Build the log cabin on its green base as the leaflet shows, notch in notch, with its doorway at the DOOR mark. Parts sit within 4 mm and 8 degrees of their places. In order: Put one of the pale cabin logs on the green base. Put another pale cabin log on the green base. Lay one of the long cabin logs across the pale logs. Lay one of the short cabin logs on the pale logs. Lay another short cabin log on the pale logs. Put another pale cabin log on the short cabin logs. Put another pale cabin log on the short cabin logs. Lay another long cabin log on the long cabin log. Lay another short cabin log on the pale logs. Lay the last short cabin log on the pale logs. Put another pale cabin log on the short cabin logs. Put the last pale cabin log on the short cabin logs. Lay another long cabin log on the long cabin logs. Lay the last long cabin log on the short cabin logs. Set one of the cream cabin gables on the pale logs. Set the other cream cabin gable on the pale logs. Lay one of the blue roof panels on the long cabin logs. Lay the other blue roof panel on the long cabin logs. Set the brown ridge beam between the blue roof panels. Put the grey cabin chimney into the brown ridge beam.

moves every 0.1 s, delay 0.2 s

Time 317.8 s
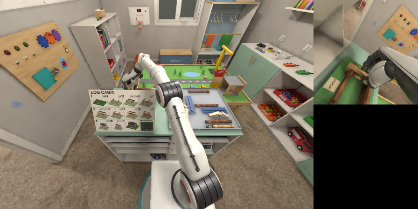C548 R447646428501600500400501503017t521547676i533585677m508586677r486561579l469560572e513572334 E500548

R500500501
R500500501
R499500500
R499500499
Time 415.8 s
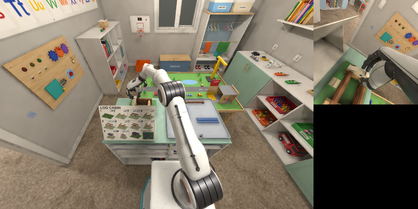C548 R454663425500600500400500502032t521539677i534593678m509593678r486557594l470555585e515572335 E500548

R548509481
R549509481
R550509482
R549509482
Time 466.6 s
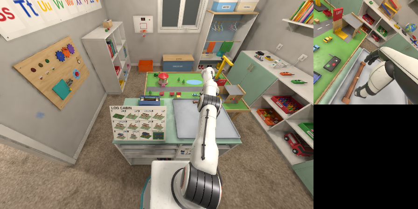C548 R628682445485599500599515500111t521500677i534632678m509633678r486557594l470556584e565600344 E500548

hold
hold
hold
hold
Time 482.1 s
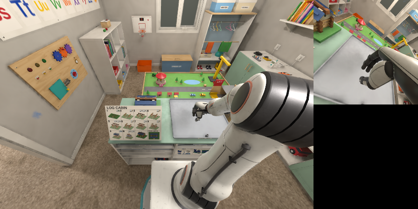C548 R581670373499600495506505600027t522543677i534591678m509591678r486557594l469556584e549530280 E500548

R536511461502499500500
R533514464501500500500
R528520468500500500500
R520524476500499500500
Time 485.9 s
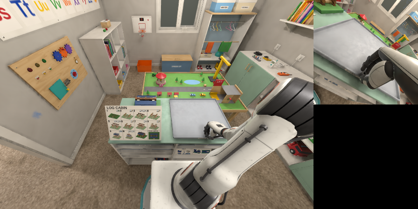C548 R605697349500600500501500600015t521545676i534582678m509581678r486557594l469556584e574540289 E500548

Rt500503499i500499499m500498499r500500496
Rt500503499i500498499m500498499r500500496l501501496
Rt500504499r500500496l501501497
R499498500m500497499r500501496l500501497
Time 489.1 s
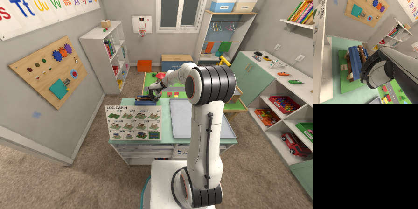C548 R495657416502600499424502565012t522547676i534581678m508579678r486561580l469559573e533542309 E500548

R471495517501493501500
R482502511501496501500
R492503505501498502500
hold
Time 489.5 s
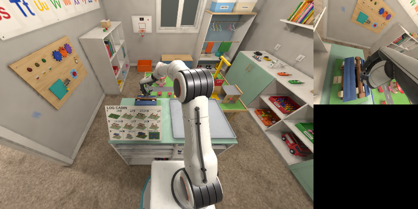C548 R480653425501600499417502555012t522547676i534581678m508579678r486561580l469559573e527549318 E500548

R502499499
Rt499506499i499498500m500497499
Rl501500500
Rr500500501l501500501
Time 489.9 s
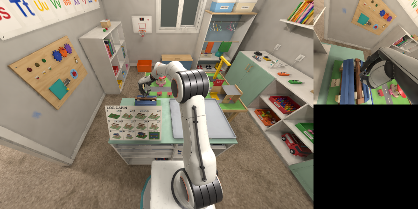C548 R476654427500600499415501553012t522547676i534581678m508579678r486561580l469559573e526551320 E500548

R502499499
R503498499
R502498499
hold
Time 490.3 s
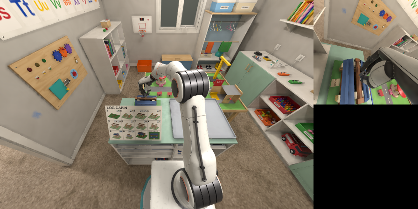C548 R477654427500600499415500553012t521547677i533581678m508580678r486560581l469559574e527551320 E500548

hold
R500504500500500499500
R499509500499500498500
R499511500
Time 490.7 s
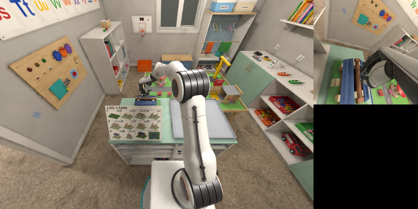C548 R477654427500600499415500553012t521547677i533581678m508580678r486560581l469559574e527551320 E500548

R500509500
R501507499500500500500
R501506499
hold
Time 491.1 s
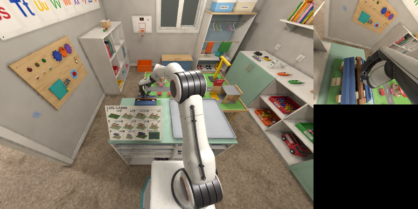C548 R476659428502600498415503553012t521547677i533581678m508580678r486560581l469559574e526553322 E500548

hold
R501500499t500507498i500496499
Rt500506498i500497499
Rt500505499m500497499
Rt500502500i499500500m500499500
Rt500499500i499501500m500501500
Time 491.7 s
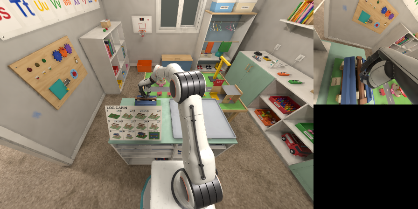C548 R476660428502600498415503553012t521547677i534581678m508580678r486560581l469559574e525553323 E500548

Rt500499500i500502500m500502500
Rt500498500i500502500m500502500
Rt500498500i500503500m500503500
Rt500495500i500507500m500507500r500499502l500499502
Ri500507500m500509500r500497504l501497504
Rt500499500r500496505l500499503
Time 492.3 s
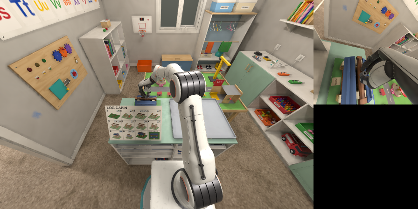C548 R476660428502600498415503553018t521544677i533584678m508582678r486560581l469559574e525553323 E500548

Rr500496505l502497505
Rr500498504
Rr500500503l501498504
Rr500500502
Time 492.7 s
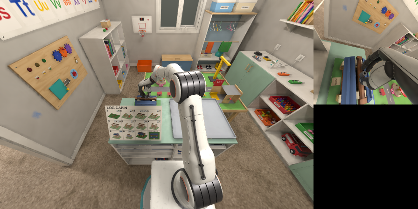C548 R476660428502600498415503553028t521541677i533591678m509591678r486556587l469556578e525553323 E500548

Rr500501502l500500502
R501497499r500501502l500501502
R501488499r500501502
R501476499r500501502l500501502
R501468499
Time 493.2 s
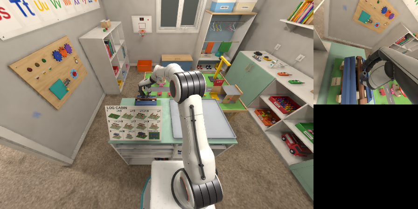C548 R476660428502600498415503553028t521542677i533591678m509591678r486556591l470554583e525553323 E500548

R501467499
R500470499
R500475499
R501484499
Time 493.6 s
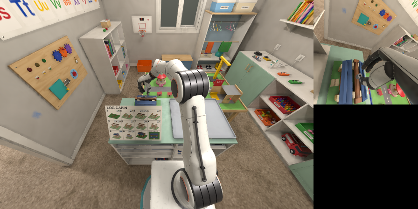C548 R476650428502600499415502553028t521542677i533591678m509591678r486557593l469555585e526550320 E500548

hold
R501499499
hold
hold
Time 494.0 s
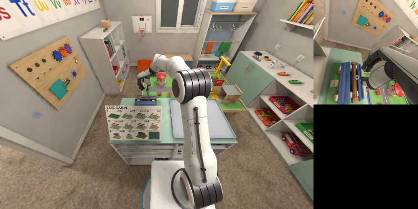C548 R476641428502600498415503553028t521542677i533591678m509591678r486557593l469555585e526549318 E500548

hold
hold
hold
hold
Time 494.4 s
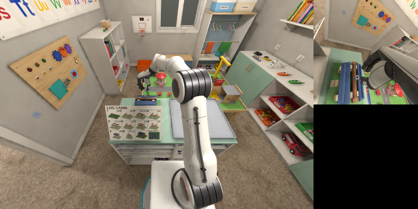C548 R476641428502600498415503553028t521542677i533591678m509591678r486557593l469555585e526549318 E500548

hold
hold
hold
hold
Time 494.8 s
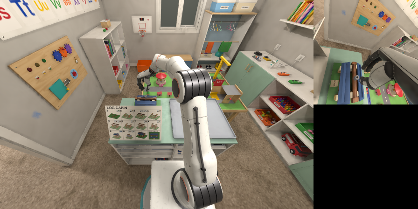C548 R476641428502600498415503553028t521542677i533591678m509591678r486557593l469555585e526549318 E500548

done
